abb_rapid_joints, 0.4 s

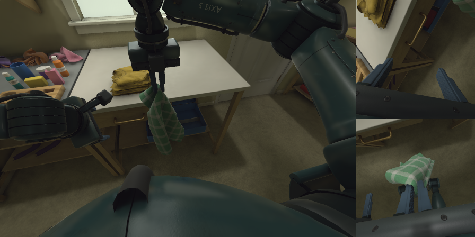R joints 102 22 -83 96 -80 99 76, 438 -42 989, 6 0 -100, -1 -100 0, 9. L joints 97 50 -99 139 52 -84 17, 421 155 902, 62 0 -79, -76 -26 -59, 85. Torso joints 299. Base. Head -14 48. Camera 105 -19 1225, 64 -16 -75, -24 -97 0
T_ROB_R: MoveAbsJ [102.2,21.5,-82.8,96.1,-80.4,99.4,76.2], vmax, fine, tool0;
T_ROB_R: g_MoveTo 9.2;
T_ROB_L: MoveAbsJ [96.6,50.0,-98.9,138.6,51.7,-84.2,17.2], vmax, fine, tool0;
T_ROB_L: g_MoveTo 85.4;
Set_torso [299.4];
Set_base [0.0,0.0,0.0];
Set_head [-13.8,48.5];

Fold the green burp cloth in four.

T_ROB_R: MoveAbsJ [101.5,25.9,-83.0,95.9,-80.5,100.3,71.5], vmax, fine, tool0;
T_ROB_R: g_MoveTo 6.2;
T_ROB_L: MoveAbsJ [91.5,43.7,-106.1,130.1,38.8,-78.6,13.9], vmax, fine, tool0;
T_ROB_L: g_MoveTo 71.4;
Set_base [0.2,-0.1,0.0];
